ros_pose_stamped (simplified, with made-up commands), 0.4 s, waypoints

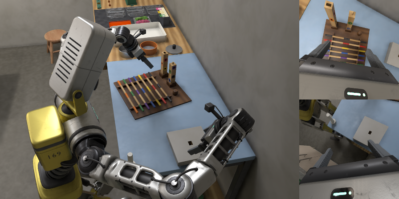R 418 -268 255, -25 47 -85, 88 47 0, 110. L 480 312 236, 57 -3 -82, -5 -100 0, 110. Base. Camera -12 -724 1005, 33 66 -68, 90 -44 0
right_pose: {position: {x: 0.4177, y: -0.2679, z: 0.2550}, orientation: {x: -0.497, y: -0.822, z: -0.142, w: 0.238}}
right_gripper: {position: 0.1100}
left_pose: {position: {x: 0.4798, y: 0.3122, z: 0.2356}, orientation: {x: 0.954, y: -0.022, z: 0.299, w: 0.007}}
left_gripper: {position: 0.1100}
base: {forward: 0.0000, left: 0.0000, turn_left: 0.000}

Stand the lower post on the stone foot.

right_pose: {position: {x: 0.4174, y: -0.2689, z: 0.2549}, orientation: {x: -0.501, y: -0.820, z: -0.144, w: 0.237}}
left_pose: {position: {x: 0.4805, y: 0.3108, z: 0.2354}, orientation: {x: 0.954, y: -0.022, z: 0.300, w: 0.006}}
base: {forward: 0.0007, left: 0.0000, turn_left: 0.014}
